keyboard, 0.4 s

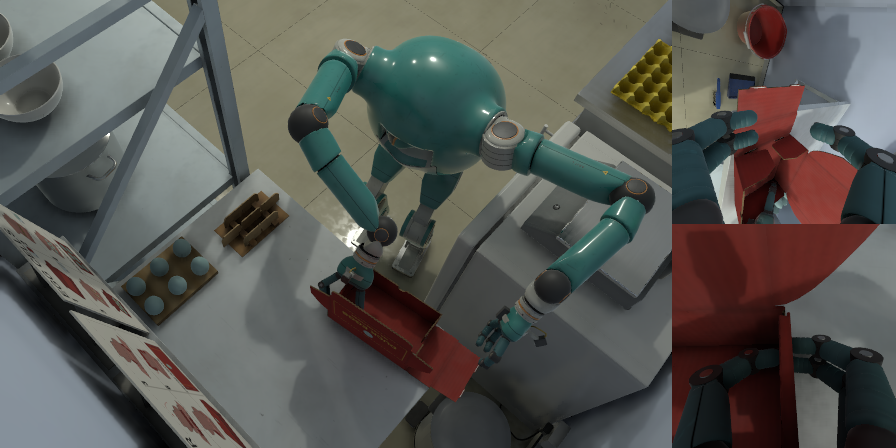R 40 1350 448, -47 65 -60, -81 -5 58, 5, tips 0 -11 127, 12 12 128, -12 11 130. L 380 1303 325, -52 73 -45, -29 -64 -71, 53, tips 0 36 133, 12 -34 133, -12 -34 133. Base. Camera 1376, 3 89 45, 100 -4 0

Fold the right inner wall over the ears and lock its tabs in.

R> r2 e1 j1 x5 thumb 0 3 0 index 0 -1 0 middle 0 -2 0 L> a44 r16 w8 i24 e11 j1
